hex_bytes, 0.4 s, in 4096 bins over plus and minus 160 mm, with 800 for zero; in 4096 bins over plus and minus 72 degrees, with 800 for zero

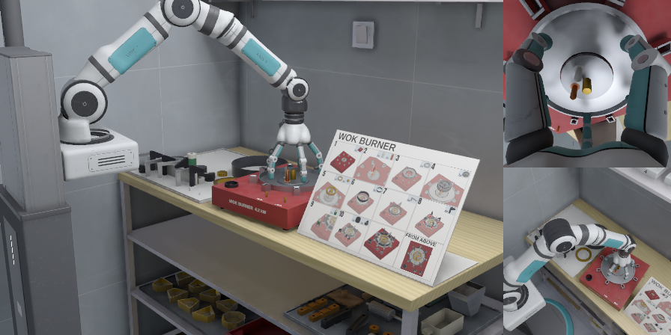R 124 520 1777, 0 100 0, 80 0 -60, 151, tips 0 -85 146, 79 -25 147, 49 67 147, -49 67 147, -79 -26 147. Base. Camera 626, 0 28 96, 100 1 0

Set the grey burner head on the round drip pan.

8764C55D37FE80181A3B28008668017878238037B479B80185879480387C82C803800800800
